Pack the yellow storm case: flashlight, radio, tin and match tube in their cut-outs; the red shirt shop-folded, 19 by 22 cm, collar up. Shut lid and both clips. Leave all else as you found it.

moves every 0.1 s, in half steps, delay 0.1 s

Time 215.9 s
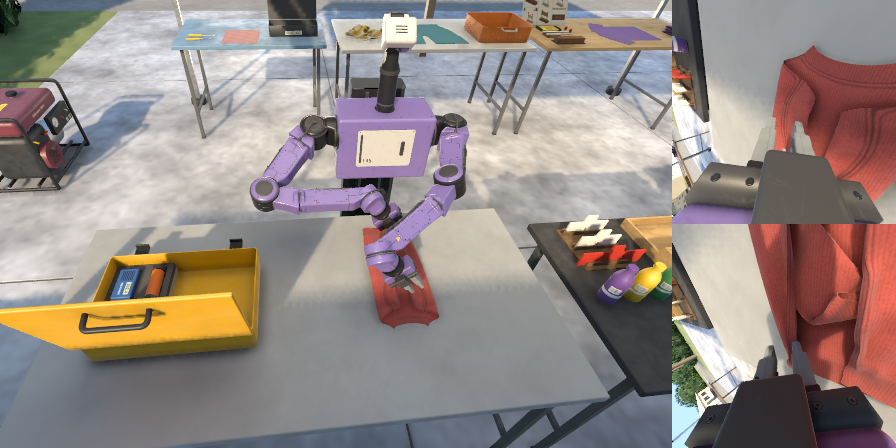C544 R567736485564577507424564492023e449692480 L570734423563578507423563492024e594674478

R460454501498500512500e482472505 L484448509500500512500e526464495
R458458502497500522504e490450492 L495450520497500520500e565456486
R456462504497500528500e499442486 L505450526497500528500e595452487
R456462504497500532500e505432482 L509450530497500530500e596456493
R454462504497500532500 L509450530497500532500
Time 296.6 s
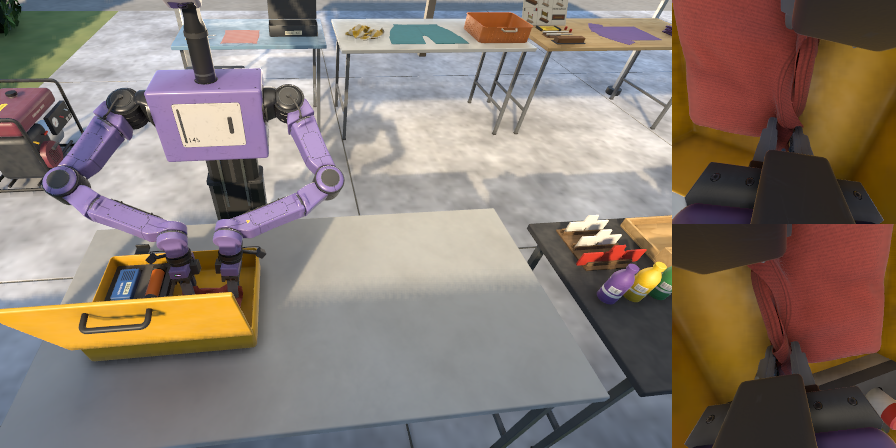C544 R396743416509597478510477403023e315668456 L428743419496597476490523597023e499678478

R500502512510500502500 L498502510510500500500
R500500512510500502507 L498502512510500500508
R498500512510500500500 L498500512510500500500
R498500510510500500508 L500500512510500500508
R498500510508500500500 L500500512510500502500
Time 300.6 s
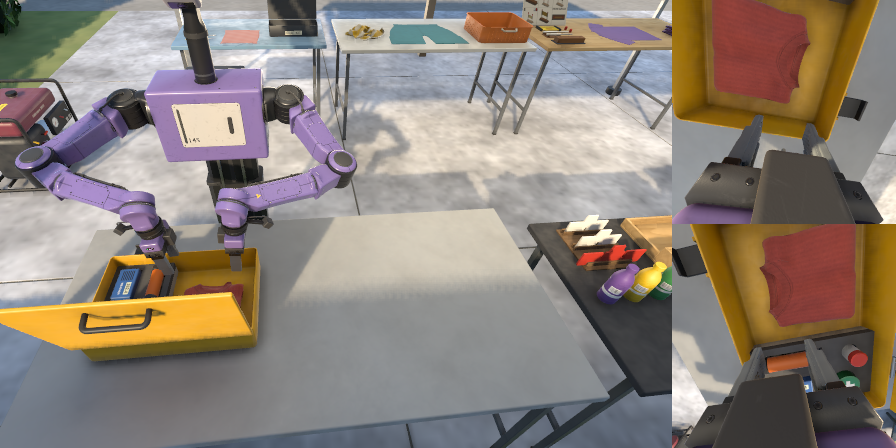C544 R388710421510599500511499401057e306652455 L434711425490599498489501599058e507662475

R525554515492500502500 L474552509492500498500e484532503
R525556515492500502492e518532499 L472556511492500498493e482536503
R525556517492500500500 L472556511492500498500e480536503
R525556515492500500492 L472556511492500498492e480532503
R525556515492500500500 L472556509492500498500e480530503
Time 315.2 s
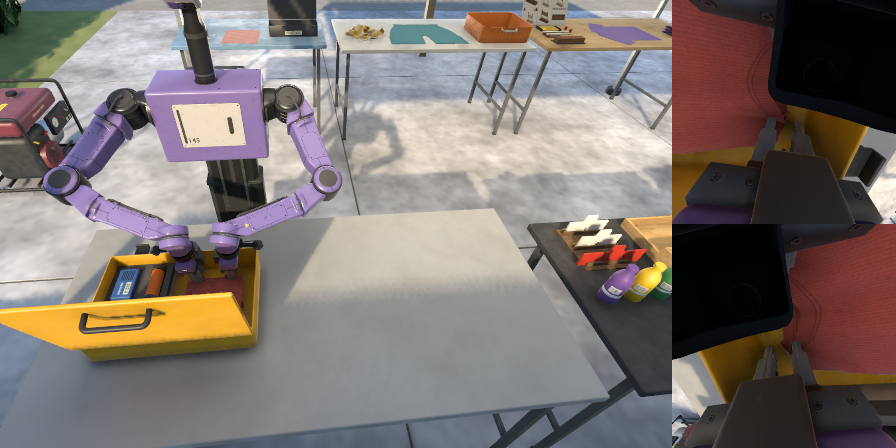C544 R397743435506599515510514402024e317667454 L423743438491599514489485598024e497677477

R500448492e496476492 L500448492
R500440488e496470490 L500440488
R501438486e498470490 L503438484
R501440482e500472490 L505440482
R497440480498500500500e496470492 L509442480498500500500
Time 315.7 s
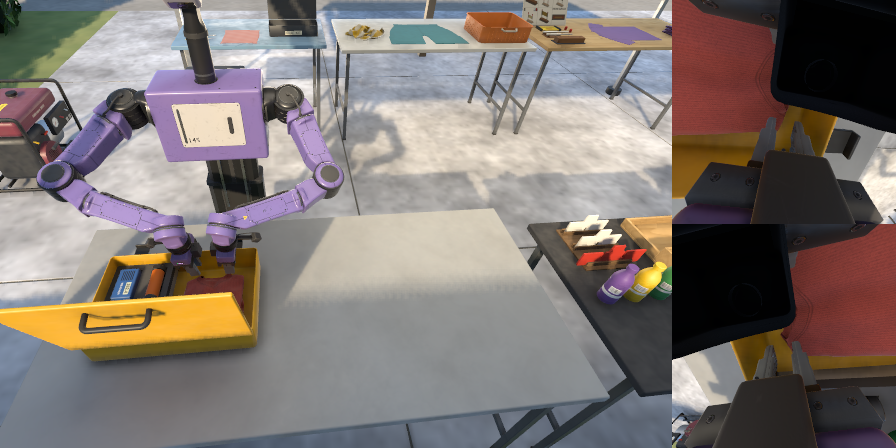C544 R397732433507599515510514402024e316662453 L423732436490599513490486598024e499672475

R491444474496500500500e490472496 L515444479496500500500
R485448469494500498500e484474499 L523448473492500500500
R479452465492500498500e482480503 L527450471492500500500
R477452463490500498500 L529452469490500502500
R477452463490500498500 L529452469490500502500
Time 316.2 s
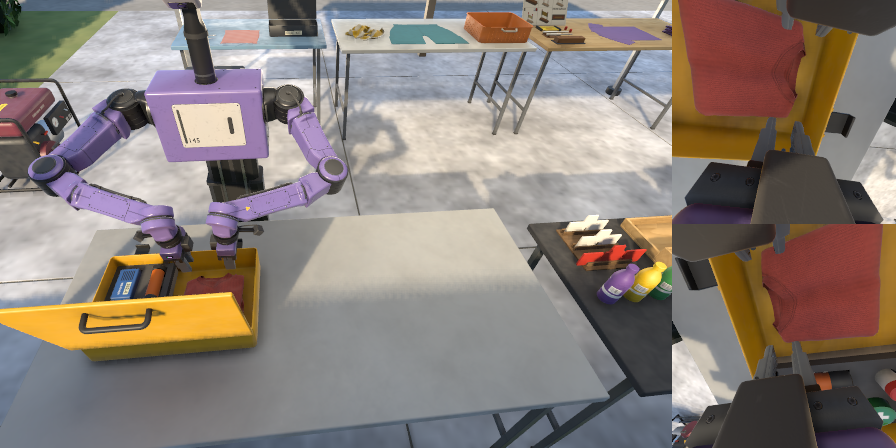C544 R394720427508599511510510401024e313657452 L427720431490599509490490599024e501667473

R477452463490500498500 L529452469490500502500e520480505
R477450463490500498500 L529452469490500500500e516482503
R479452465490500498500 L529452471490500500500e516484505
R481458469492500498500 L525458473492500500500
R485468475494500498500 L521468481494500500500
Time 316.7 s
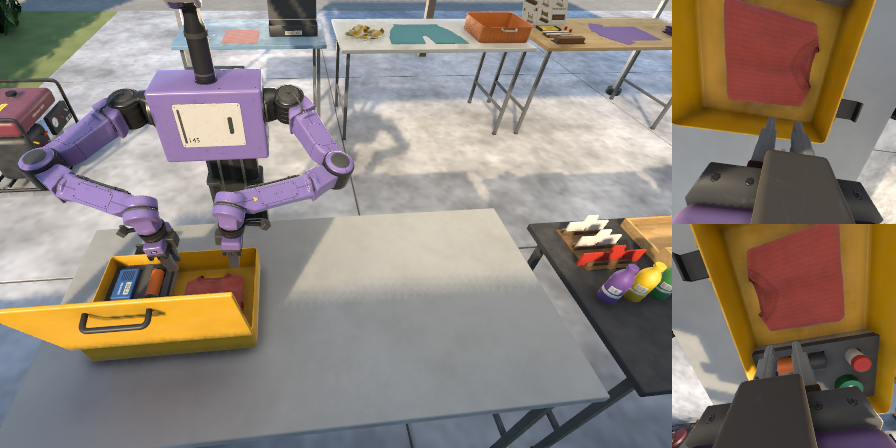C544 R390709419509599504510503401024e309652453 L433709424490599502490497599024e505662474

R491480486 L514480487496500500500
hold
hold
hold
R504510494 L496510494
R508522486 L492522488
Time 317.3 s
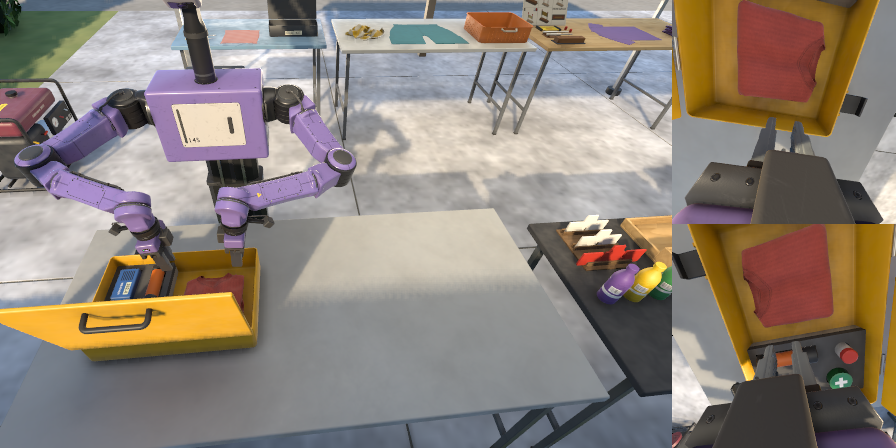C544 R388706417510599502510501401024e308650454 L436706422490599499490499599024e507660474

R515536479500500502500 L489536480500500498500
R519544471e532524487 L487546472
R523550467498500504500e536528487 L485550465500500496500
R523552465e543528486 L485554465
R525552467498500504500e542526488 L483552467
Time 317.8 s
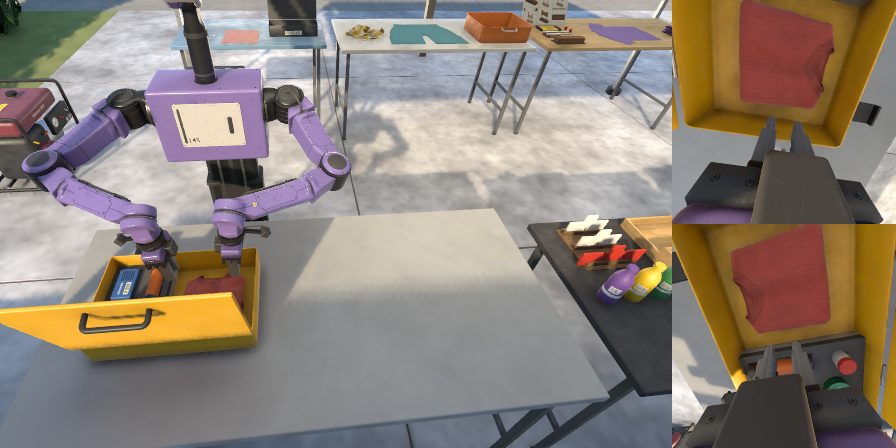C544 R391713412509600502510501401024e313653452 L434713417491600500490499599024e502663472

R523552467e544526488 L485554467498500498500
R525552467500500502500e546526490 L485552465498500496500
R523552467500500502500e546526492 L485554467
R519554471498500502500 L487554470
R515558477498500502500 L491558478e466528499
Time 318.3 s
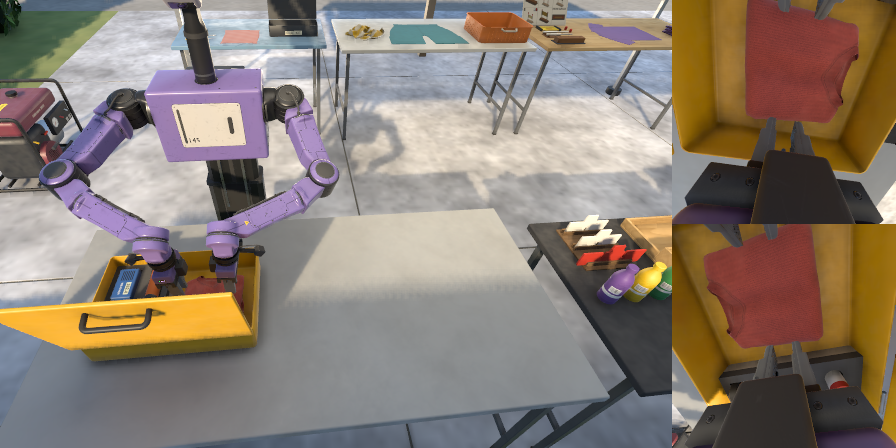C544 R396724405507600502510501401024e323659449 L430724410493600500490499599024e493667469

R509562484 L497560484
R506562490 L498560490
R502554492 L500554494500500500500
R500544496 L500544496
R498528496 L500526498
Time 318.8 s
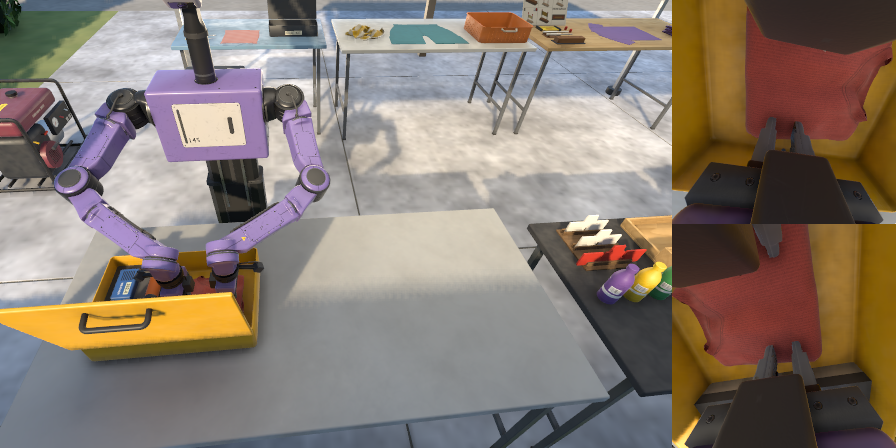C544 R398737402506600502510501401024e329664449 L429737406493600500490499599024e487672469

R500514500
hold
hold
hold
hold
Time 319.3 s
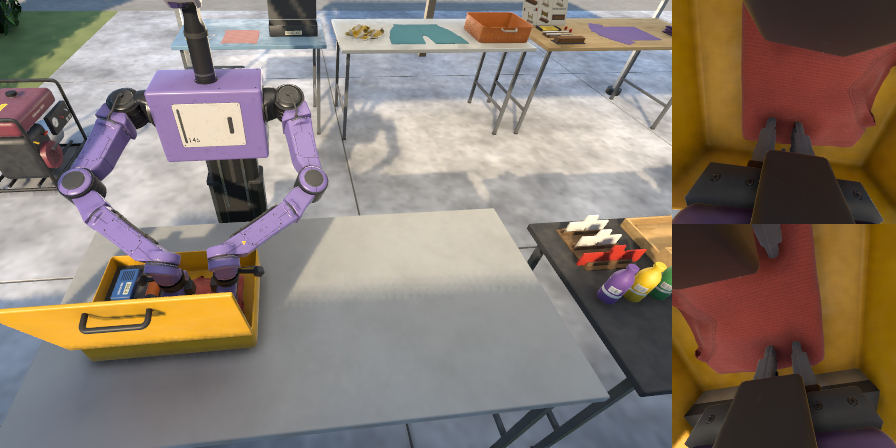C544 R398740401506600501510500401024e330665449 L429740406494600500490499599024e486673469

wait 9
R500500498 L500502496
R500500494e504508502 L500502492
R500502490 L500502488
R500502488 L501502486
R502502486 L501502484
R502502486 L501500484
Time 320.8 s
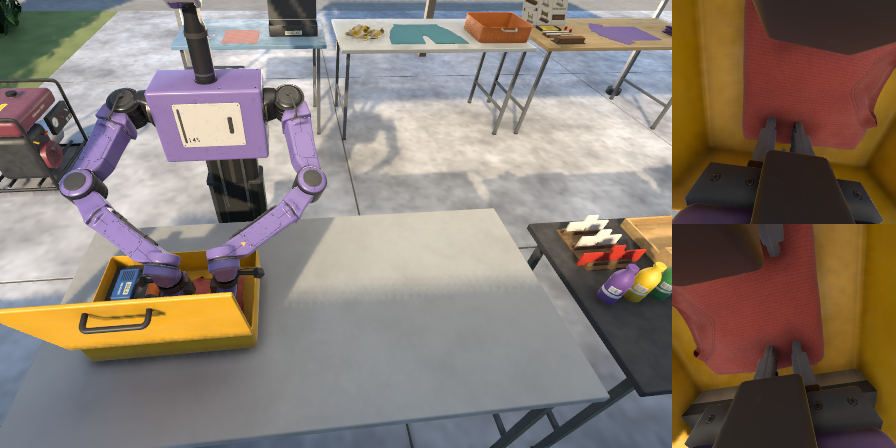C544 R398740400506600501511501401024e331666450 L429740405494600500490499599024e485673469

R502502486 L503500484e486502498
R502500486 L503500484
R502500488 L502502486
R500500490 L500502488
hold
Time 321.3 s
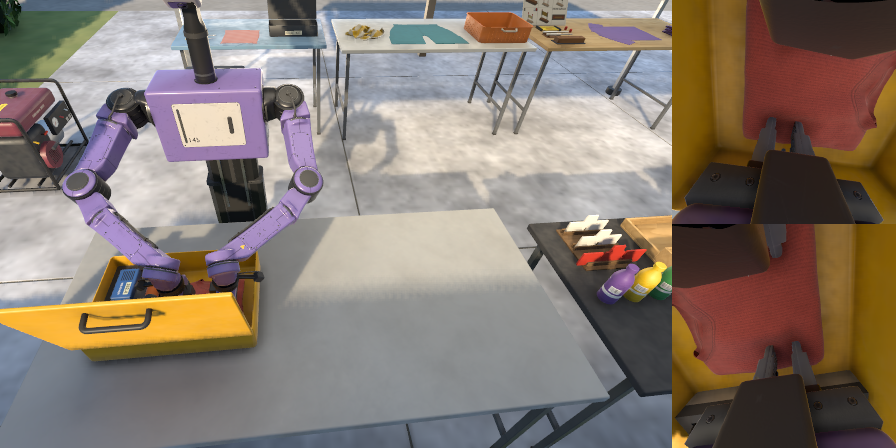C544 R399740397506600501511501401024e333666449 L430740401493600500490499599024e482673468

R500502496
hold
hold
hold
hold
hold
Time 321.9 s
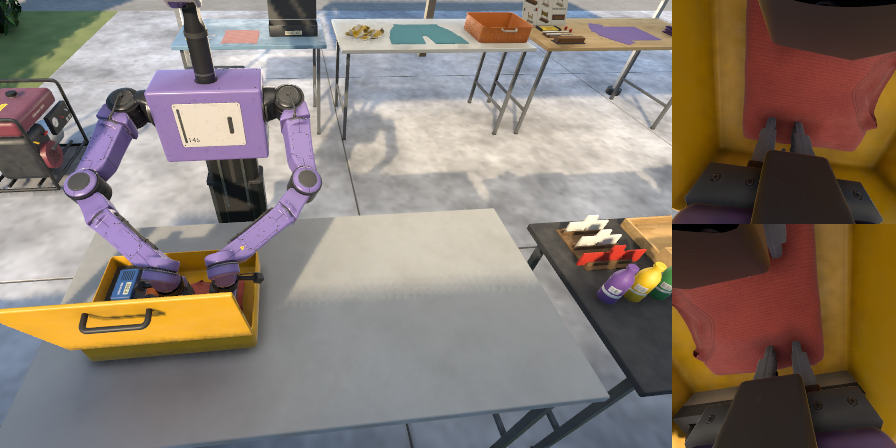C544 R399741396506600501510500401024e334666449 L430740401494600500490499599024e482672468

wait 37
R500500496 L500502496
R500500494 L502502492
R500500490 L502502488
R501502486 L503500484
R503502484 L501500482
R503502484 L501500482
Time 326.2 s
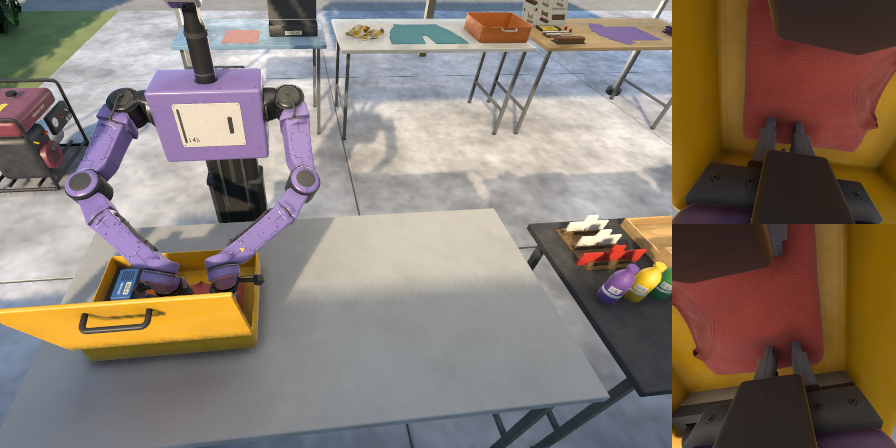C544 R399740395506600501510500401024e335666449 L430741399493600500490499599024e480672467

R503500484 L503500482
R503500484 L503500482
R502500486 L503500484
R500500490 L502500486
R500490494 L500490492
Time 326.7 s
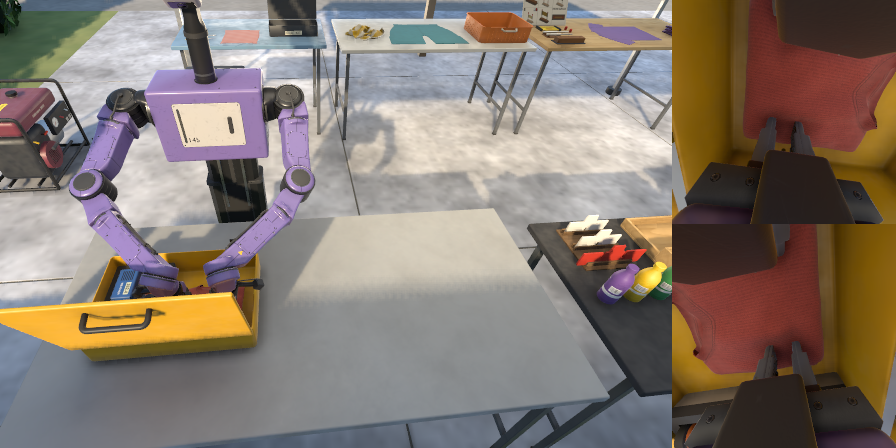C544 R399740392506600501510501401024e338665448 L430740395494600500490499599024e477670466

R498478498 L500476498
R498462504e480490497 L502460506e522494501
R496452512498500500500e470486499 L501450514498500498500e534494503
R493450526496500500500e456484500 L503450526496500498500e546498510
R489456538494500500503e444482504 L503456540494500498503
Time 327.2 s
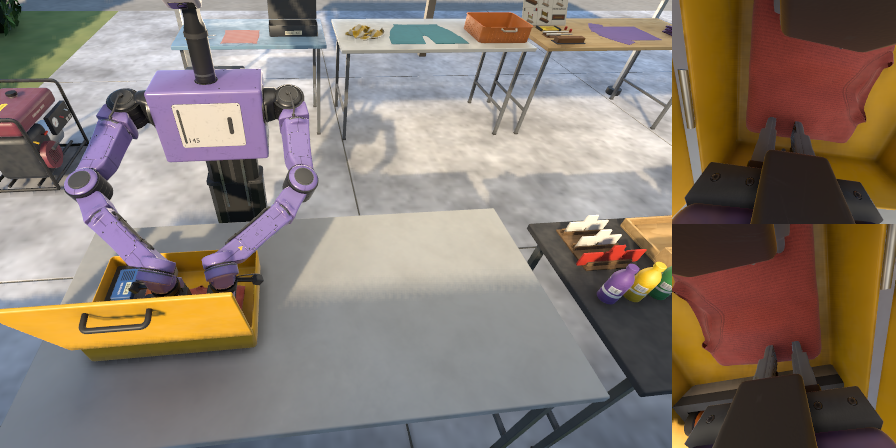C544 R399735392506600501510500401024e336664448 L431735395494600500490500599024e479669466

R484470547492500502500e442488508 L504472552492500498500
R484482553492500502503 L504486558492500496503
R486494556490500502500 L504498562490500496500
R486502558490500502503 L502504562490500496504
R484506559490500502500 L502508564490500498500e547512528
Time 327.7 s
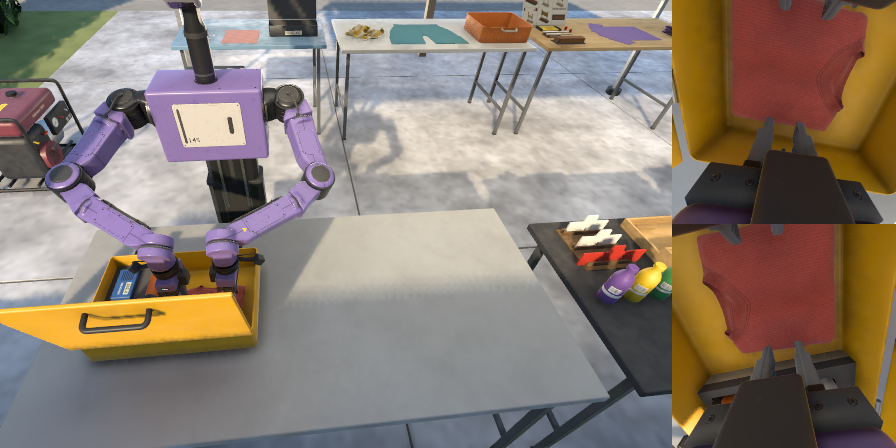C544 R396729402505600494510493401033e324661449 L431729407497600493490507599034e491670469

R484506559490500502503 L502506564492500498503e543512528
R484508559490500502500 L502508566492500498500e539512527
R486508558490500502500 L502506562492500496500e535508525
R488506552492500502500 L502506554492500496500
R491504542494500502500e478506513 L502504542494500498500
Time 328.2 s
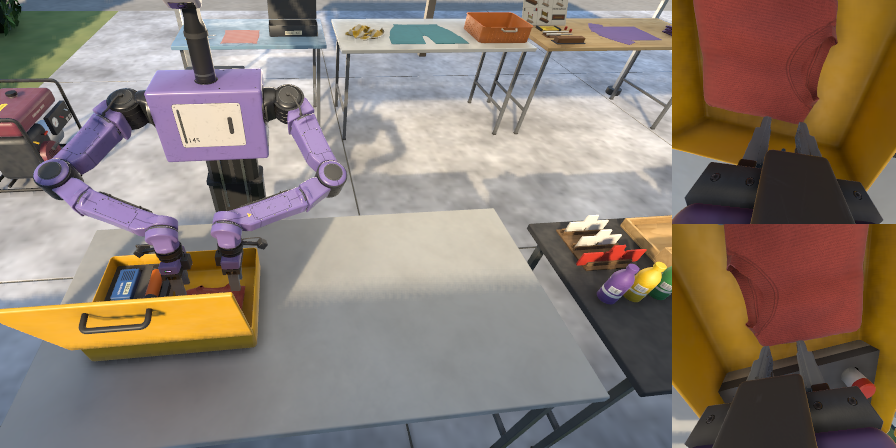C544 R393730413504599486510486402036e315660453 L432730419498599486490514599037e501672475

R493502524 L501504526496500498500
R496502512498500500503 L502502512
hold
hold
hold
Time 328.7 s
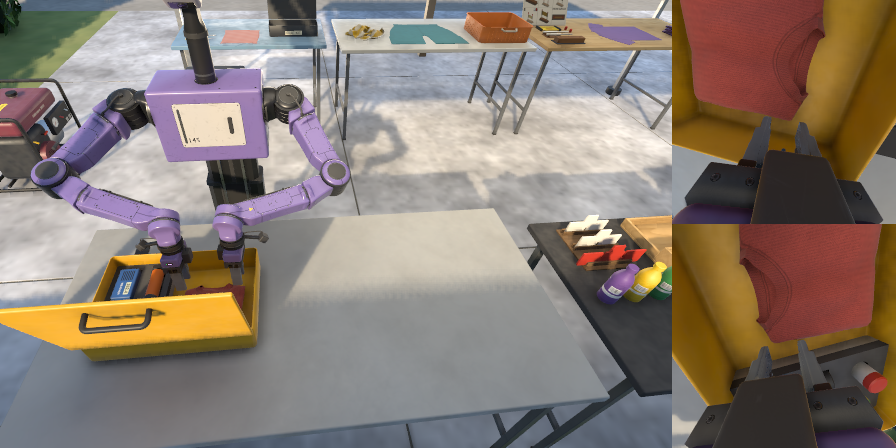C544 R392731419504599483510483402039e312661455 L432731424500599483490517598037e504672477

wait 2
R500506502 L500506502498500500500
R500512504496500502500 L502512504496500500500
R498520506494500502500 L504520506494500498500
R496524510492500502497 L506524506492500498500
R496526510490500500500 L506526508490498498500
R496528510490502500500 L506528508490498498500
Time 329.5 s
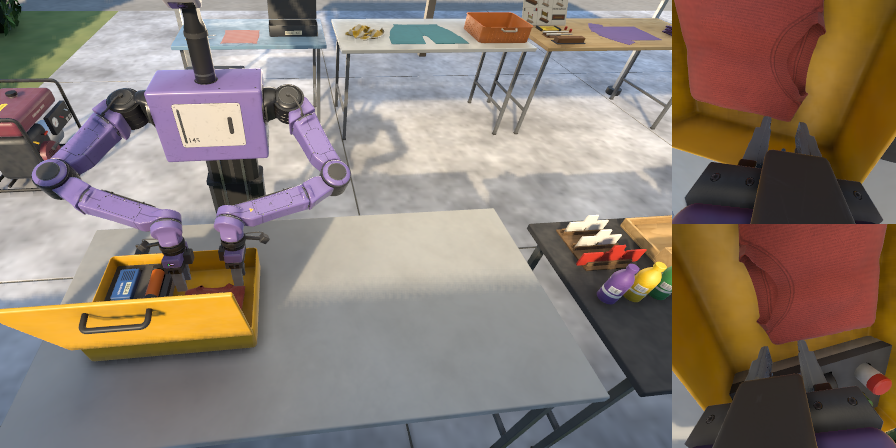C544 R391734420503598481510480403039e311662455 L433734425501598480490520598037e504673478

R496530508492502500500 L504528506492500498500e501518514
R496530508494500502500 L504530504494500498500
R498530504 L502530502
R500530502e502518506 L502532500
R500528500 L500528500
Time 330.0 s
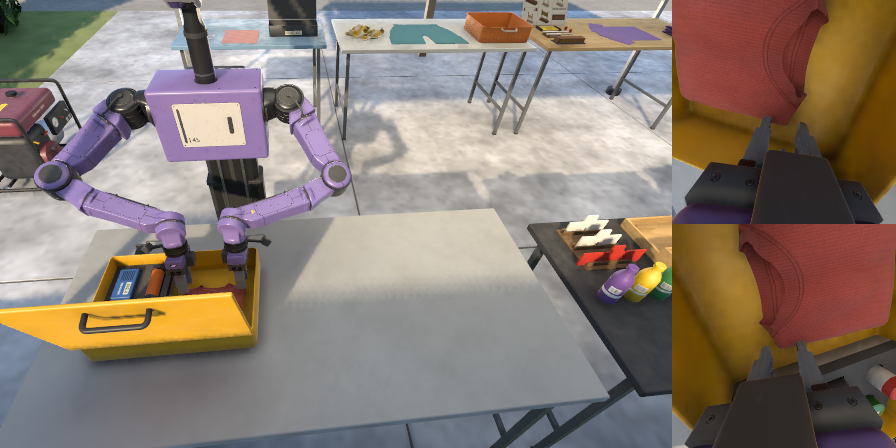C544 R390740421502597475510475404036e311665456 L433740426503597475490525596037e505676481

R500522500 L500520500
L500512500
R500506500
hold
hold
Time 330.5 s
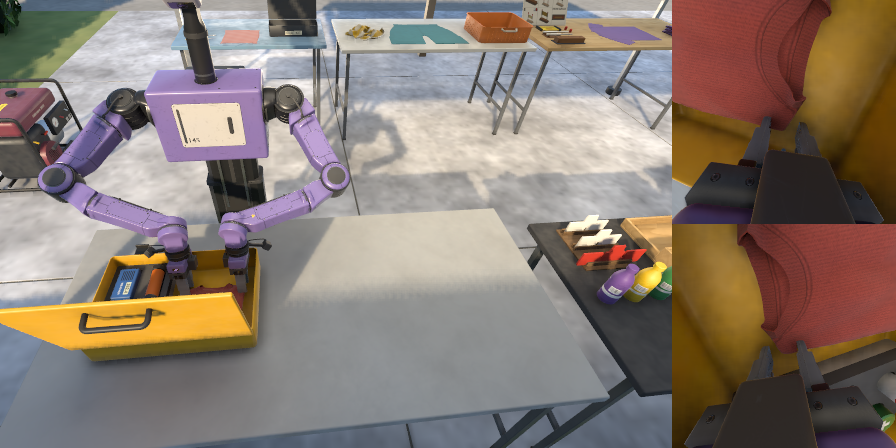C544 R390744421502597475510475404036e312667457 L434744426503597475490525596037e504677481

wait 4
R500502500 L500502500
R500504498 L500504500
R500506498 L500506498
R500506498 L500506498
R500508500 L500508498
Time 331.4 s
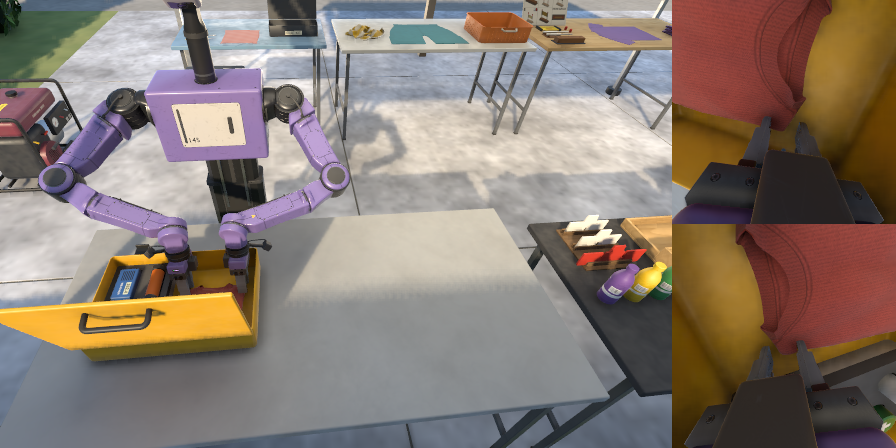C544 R390745421502597475510475404036e312667457 L434745426503597475490525596037e504677481

hold
R500506500
R500506498500500500496 L500506498500500500495
R500506496 L500506496
R500504492500500500496 L500504494500500500491
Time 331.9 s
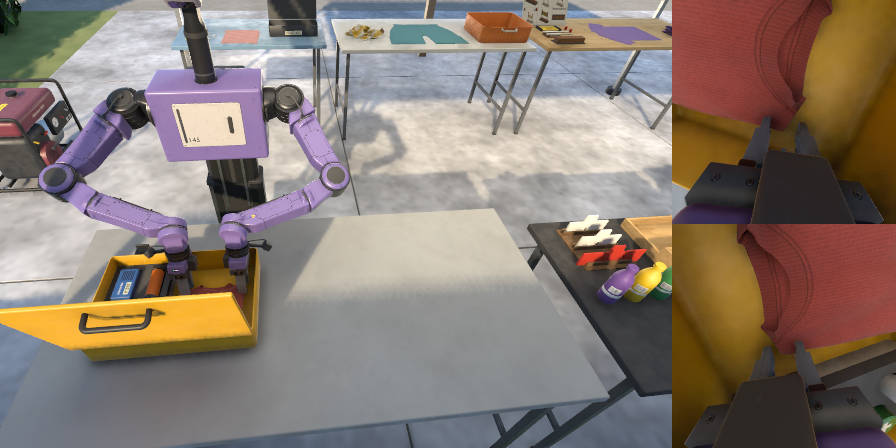C544 R390745421503597475510475404031e312667457 L434745426503597475490525596032e504677481

L500504492
R500502490500502500495 L500502492500500500495
R500502490 L500502490
R502502492498500500494 L500502492498500500494
R502502494 L500502492
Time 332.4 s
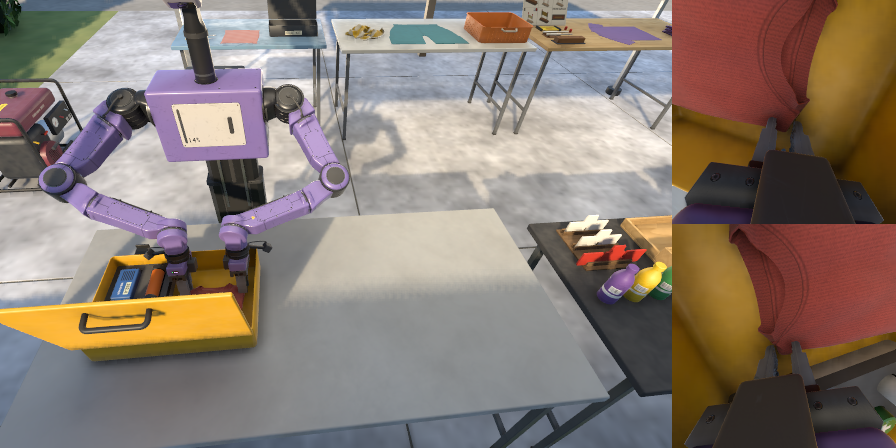C544 R390745420502597475510475404017e312667457 L434745425503597475490525596017e503677481

R502502494498500500496 L500502494500500500496
R500504494500500500500 L500502494500500500500
R500504492500500500496 L500504494500500500496
R500506492 L500504494
R500504492500500500497 L500504494500500500497
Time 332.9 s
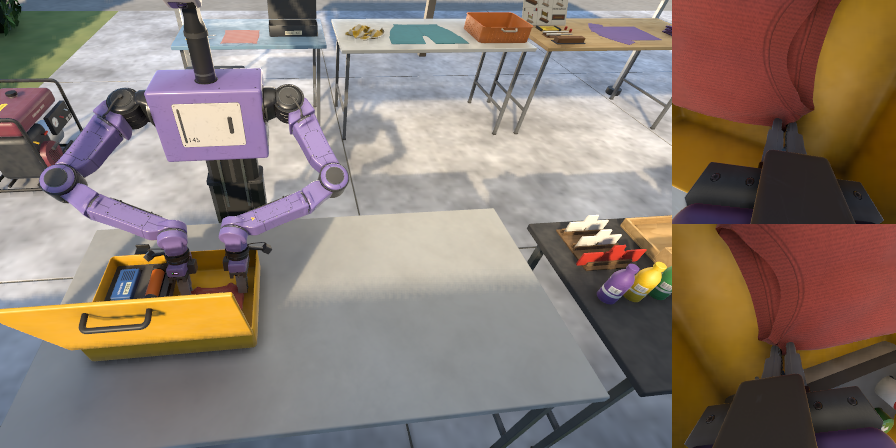C544 R391745419503597474510474404008e313667456 L434745424502597475490525596008e503677481

R500504494 L502502492
R500504494
R500506494 L500504492
hold
hold
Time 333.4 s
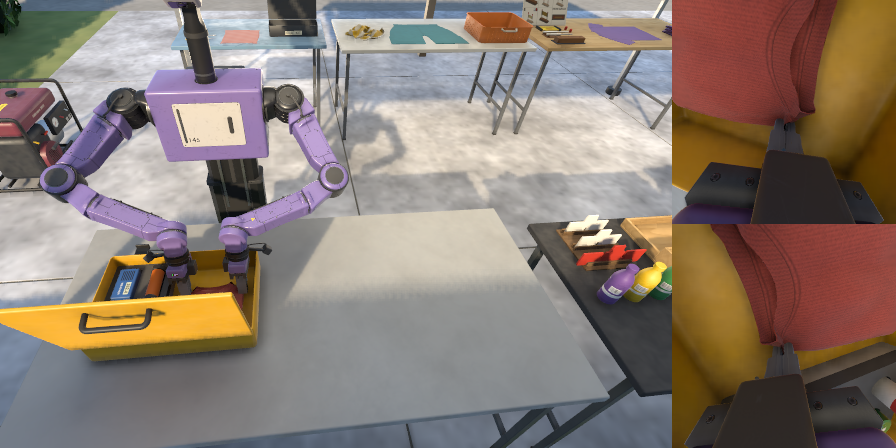C544 R391745417503597474510474404003e313667456 L434745423502597474490526596003e503677480

hold
L502506498
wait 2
R498500496 L502500496
R498494496 L502494496
R498484496 L502484494
R500476496 L500478496
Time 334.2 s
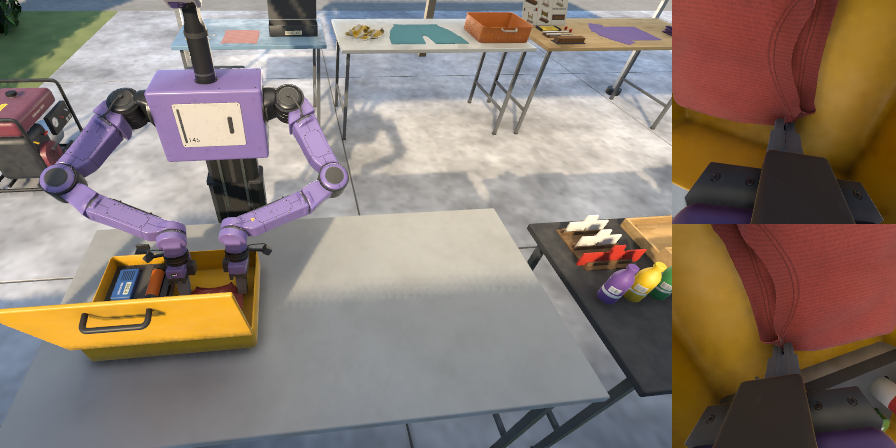C544 R391745417503597474510474404003e313667456 L434745422502597475490526596003e503677480

R500470496 L500472496500498498500
R500468496 L502470496
R500470494502500500500 L502470492e500492494
R500472490 L502470490502500500500
R500472488 L502472488
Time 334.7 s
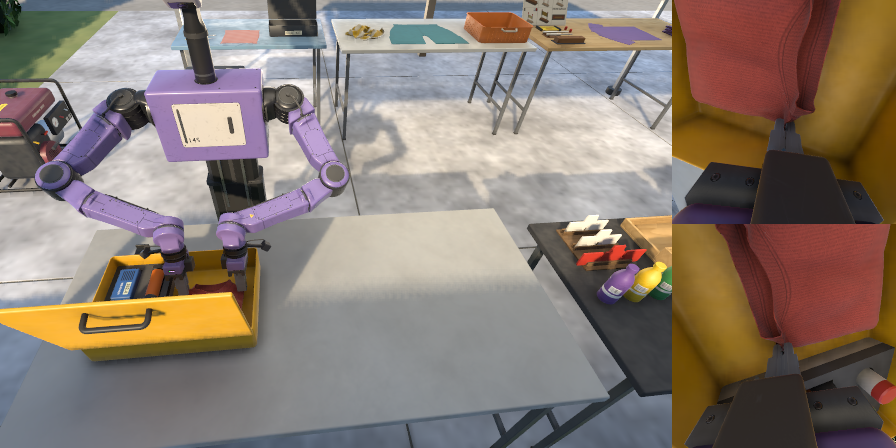C544 R391739416503597475510475404002e312664455 L434739421503597475489526596003e503674478

R500472488502500500500 L502472488
R500472488502500500500e500492498 L502472488502500500500
R500472488504500500500e502490496 L500472488
R500472488e502492496 L500472488504500500500
R500474488e502492496 L500474488
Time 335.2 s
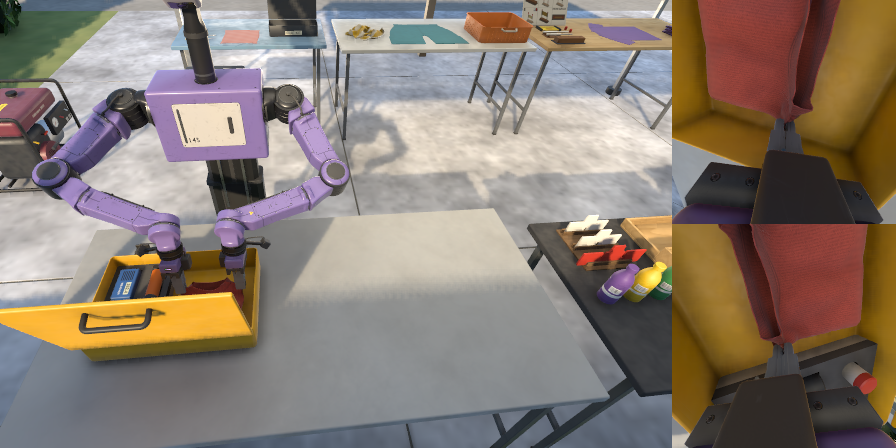C544 R391733414503597476510476403002e312661454 L435733418503597476489524596003e503672477

R500476488502500500500 L502476488
R500480490 L502482492502500500500
L502488494
hold
hold
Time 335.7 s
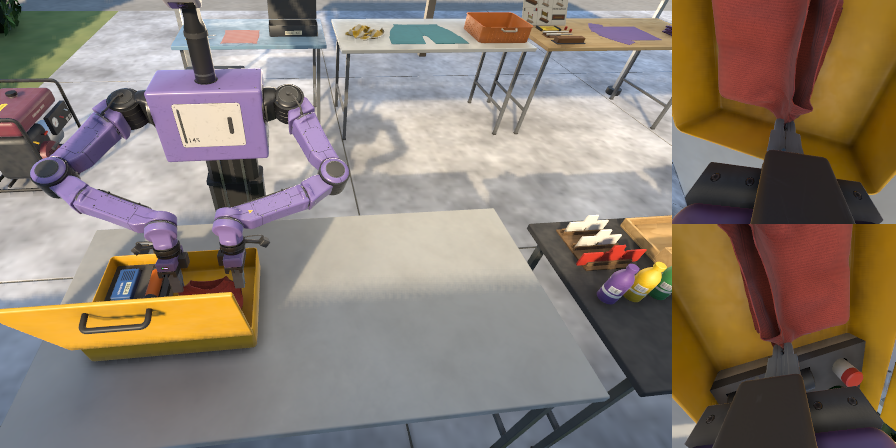C544 R391729411502597478510478403002e313659454 L435729416503597478490522597003e503669475

hold
R500492496 L500492496
R500482492 L500482492
R501470484502500500500 L503470484e496492494
R503464480 L503464480502500500500e494490492
R503458474 L503460476
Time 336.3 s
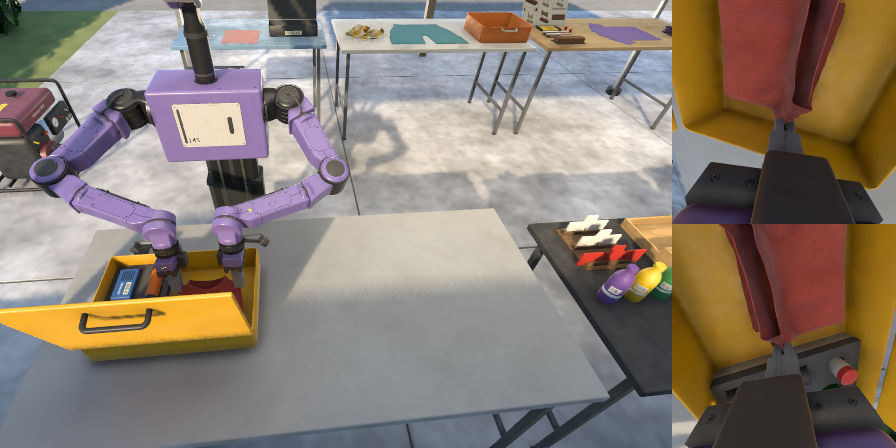C544 R391727410503597478510478403002e313658453 L435727415503597478489522597003e503668475

R503458474502500500500 L501456474
R503458474 L503456472502500500500
R503458474 L503458474
R503458472e510486492 L505458472
R503458472e512490492 L503458472
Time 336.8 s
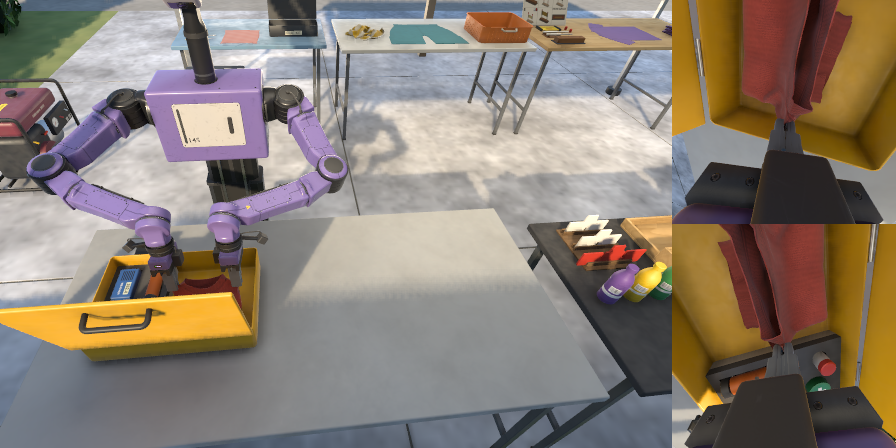C544 R392718405502598479510479403002e315654451 L436717410503598480489521597003e501664472

R503458470 L503458470
R503460470 L503460470e486486488
R503460468 L503460470e486486488
R503460470 L503460470e484486487
R503460470 L503460468
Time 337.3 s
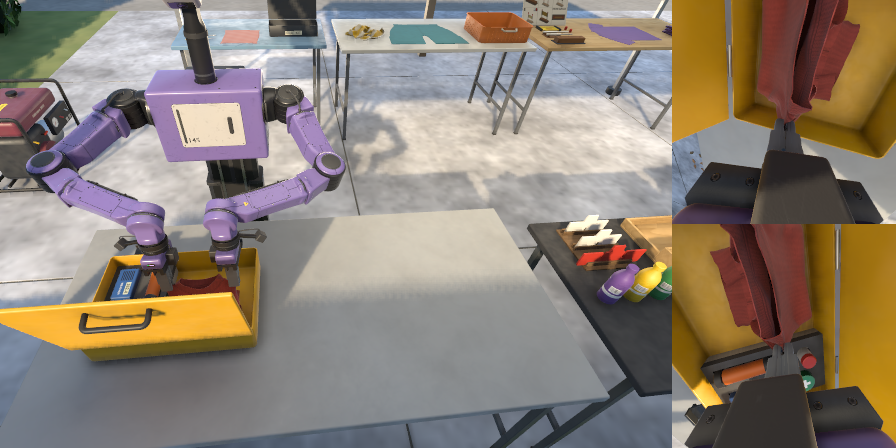C544 R392710399502598479510479403002e317651449 L436710404503598480489520597003e499660469

R503458470 L505460468
R503460470 L503460470
R501460468 L503458470
R503460470 L503460470
R503458470 L503458470e482482489
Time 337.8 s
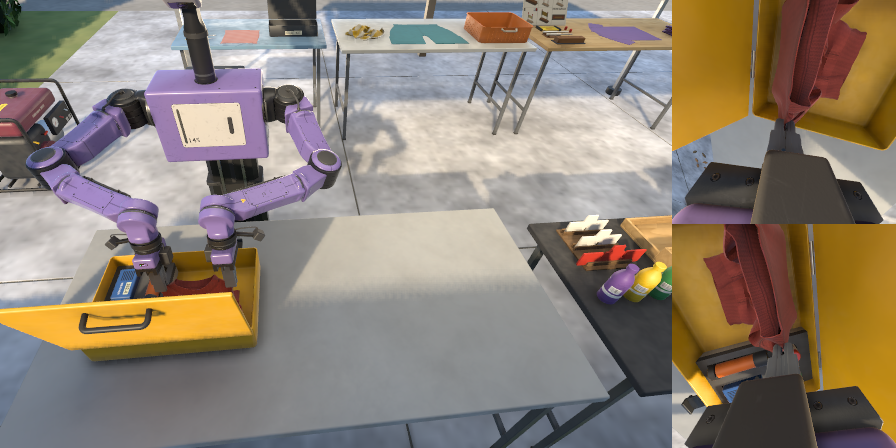C544 R393700392502598480510479403002e320647448 L437701397503598480489520597003e495656466

R503458472e520486493 L503458470e480486489
R503458472e520488493 L503458472
R503458474 L505458472
R503458474 L503458474
R503462478 L503462478
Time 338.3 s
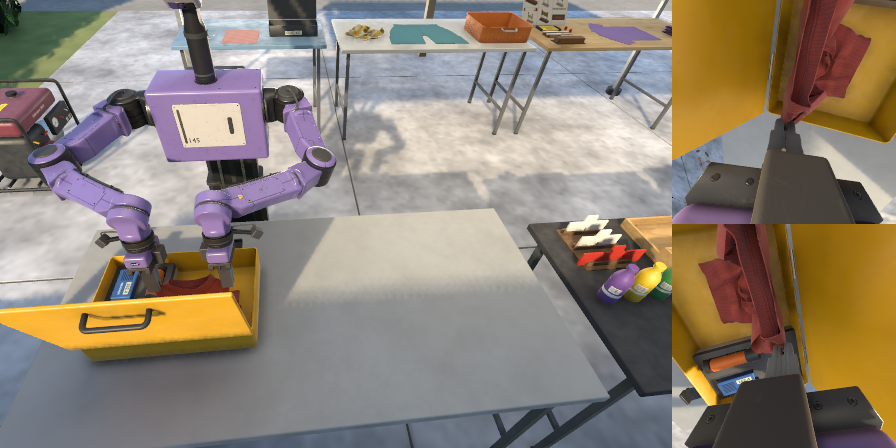C544 R393693386502598480510479403002e324643446 L438693391503598480489520597003e491652464

R501470482 L501470484
R500482490 L502482490
R500492496
L500498498
hold
